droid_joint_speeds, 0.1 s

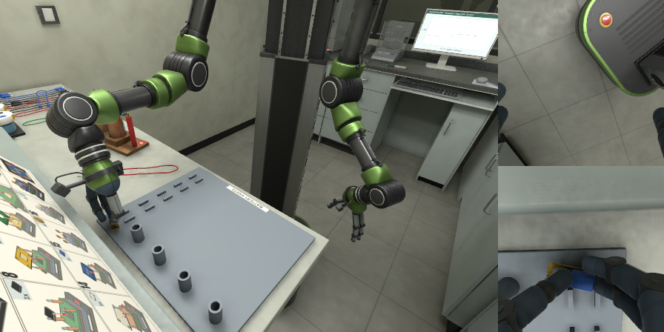R joints 8 21 72 37 -84 95, 626 -239 892, 6 -6 -100, -27 -96 4, 12, tips 0 -16 145, 12 10 145, -12 17 147. L joints 46 -12 69 -1 -106 0, 167 315 674, -11 -10 -99, -69 -71 15, 126, tips 0 75 145, 12 -74 147, -12 -74 147. Torso joints 732. Base. Camera 915 192 1337, -79 -26 -56, -35 93 6

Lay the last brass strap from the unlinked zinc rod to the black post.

[-0.29, -0.35, 0.75, -0.31, 0.33, 1.17, 1.00, 0.000, 0.000, 0.000, 0.000, 0.000, 0.000, 0.000, 0.000, 0.000, 0.00, 0.00, 0.00, 0.00, 0.00, 0.00, 0.00, 0.000, 0.000, 0.000, 0.000, 0.000, 0.000, 0.000, 0.000, 0.000, 0.000, 0.000, 0.000, 0.00]
